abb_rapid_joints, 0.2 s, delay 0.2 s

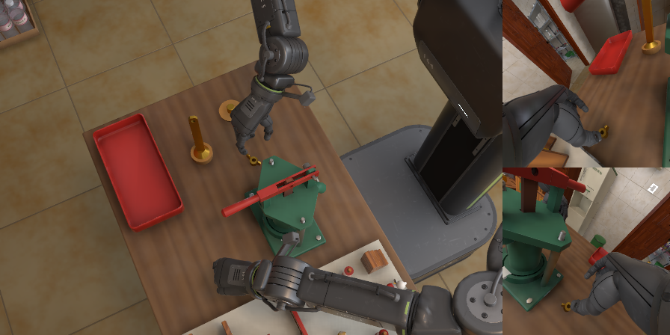R joints 106 49 -121 128 46 -50 92, 471 -105 114, -1 20 -98, 98 18 2, 28, tips 13 12 105, 13 67 105, 6 37 61, -8 34 53, -18 33 48. L joints 93 36 -112 82 96 -30 10, 617 109 83, -4 -13 -99, -81 59 -4, 25, tips 13 -13 105, 13 -65 105, 5 -36 61, -8 -34 54, -18 -32 48. Torso joints 644. Base. Camera 664 347 1148, -14 -36 -92, -90 43 -3
T_ROB_R: MoveAbsJ [106.1,49.0,-121.0,127.8,45.7,-50.1,92.0], vmax, fine, tool0;
T_ROB_R: g_MoveTo 27.7;
T_ROB_R: Set_thumb [12.8,11.5,104.6];
T_ROB_R: Set_index [12.7,66.8,105.0];
T_ROB_R: Set_middle [5.6,36.8,60.5];
T_ROB_R: Set_ring [-8.0,33.8,53.3];
T_ROB_R: Set_little [-18.3,32.6,48.5];
T_ROB_L: MoveAbsJ [93.5,36.4,-112.3,82.4,96.2,-30.1,10.2], vmax, fine, tool0;
T_ROB_L: g_MoveTo 24.6;
T_ROB_L: Set_thumb [12.7,-13.5,104.7];
T_ROB_L: Set_index [12.9,-64.9,105.1];
T_ROB_L: Set_middle [5.5,-36.4,61.3];
T_ROB_L: Set_ring [-8.3,-34.0,54.0];
T_ROB_L: Set_little [-17.5,-32.1,47.9];
Set_torso [643.9];
Set_base [0.0,0.0,0.0];

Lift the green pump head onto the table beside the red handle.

T_ROB_R: MoveAbsJ [111.2,49.3,-109.8,134.4,54.9,-51.0,107.6], vmax, fine, tool0;
T_ROB_R: g_MoveTo 27.3;
T_ROB_R: Set_thumb [12.8,12.1,104.6];
T_ROB_R: Set_index [12.6,66.9,104.9];
T_ROB_R: Set_middle [5.6,36.9,62.3];
T_ROB_R: Set_ring [-8.5,33.6,54.9];
T_ROB_R: Set_little [-18.1,32.6,49.3];
T_ROB_L: MoveAbsJ [103.4,44.2,-114.2,98.5,86.4,-29.5,44.8], vmax, fine, tool0;
T_ROB_L: g_MoveTo 24.9;
T_ROB_L: Set_thumb [12.6,-13.7,104.8];
T_ROB_L: Set_index [12.1,-64.4,105.1];
T_ROB_L: Set_middle [5.4,-36.4,62.6];
T_ROB_L: Set_ring [-8.4,-34.3,54.5];
T_ROB_L: Set_little [-17.5,-32.0,48.9];
Set_base [-0.1,-0.1,0.0];
